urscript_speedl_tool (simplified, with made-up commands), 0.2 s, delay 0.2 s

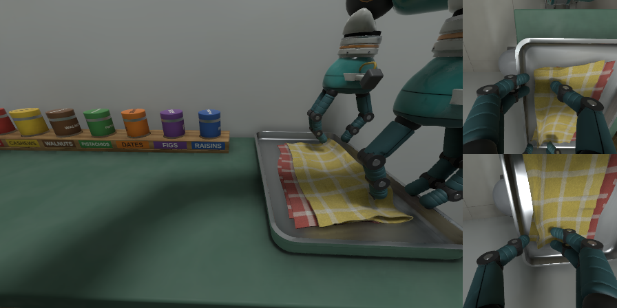R 220 138 362, 0 100 0, -100 0 9, 33, tips 0 -25 146, 12 25 146, -12 25 146. L 214 141 180, 0 100 1, -100 0 9, 33, tips 0 26 146, 12 -24 146, -12 -24 146. Base. Head -3 27. Camera 183, 0 45 89, 100 0 0

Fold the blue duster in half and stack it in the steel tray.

right: speedl(in_tool([0.002, 0.005, -0.069, 0.00, 0.00, 0.00]), a=5)
right: rq_move(187)
right: set_thumb([0.000, 0.000, 0.000])
right: set_index([0.000, 0.000, 0.000])
right: set_middle([0.000, 0.000, 0.000])
left: speedl(in_tool([-0.002, 0.002, -0.077, 0.00, 0.00, 0.00]), a=5)
left: rq_move(188)
left: set_thumb([0.000, 0.000, 0.000])
left: set_index([0.000, 0.000, 0.000])
left: set_middle([0.000, 0.000, 0.000])
set_base([0.000, 0.000, 0.00])
set_head([0.00, 0.00])
